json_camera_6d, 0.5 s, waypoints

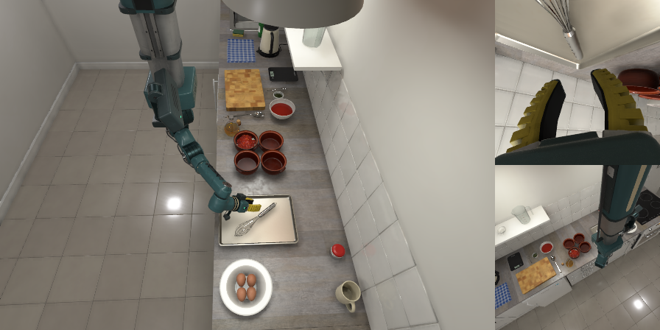R 37 192 1298, 70 14 71, -63 -36 69, 40. Base. Camera 1298, 3 -57 -82
{"arm": {"position": [0.037, 0.192, 1.298], "rotation": [-0.350, 0.922, 0.166, -0.628, -0.362, 0.689], "gripper": 0.040}, "base": [0.000, 0.000, 0.000]}

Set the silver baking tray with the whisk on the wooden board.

{"arm": {"position": [-0.043, 0.206, 1.288], "rotation": [-0.171, 0.983, -0.065, -0.529, -0.036, 0.848], "gripper": 0.043}, "base": [0.000, 0.000, 0.000]}
